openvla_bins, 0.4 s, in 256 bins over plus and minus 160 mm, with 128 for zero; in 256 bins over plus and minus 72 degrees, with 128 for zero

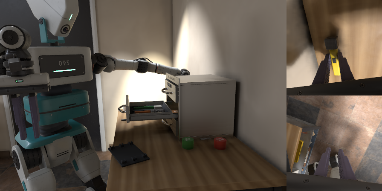R -316 107 581, 4 98 19, -96 9 -26, 22. L 345 85 1496, 26 90 35, -95 29 -5, 22. Base. Camera 417, -4 -98 -20

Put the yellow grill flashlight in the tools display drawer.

128 128 128 128 128 128 44 104 103 116 133 151 139 21 128 128 128
